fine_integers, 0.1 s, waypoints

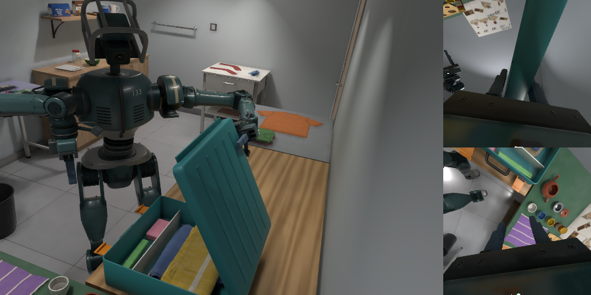R 430 -194 1119, 11 2 -99, 99 0 11, 50. L 525 272 1202, 71 -71 0, 63 63 44, 42. Base. Camera 1319 -182 1646, -79 42 -45, 42 90 9
43026,-19383,111948,21656,21747,1431,5024,52513,27171,120180,9176,12792,-2590,4159,0,0,0

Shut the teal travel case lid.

43044,-19445,111815,21659,21746,1438,5025,49054,22167,118180,9829,12311,-1871,4159,-15,-30,2
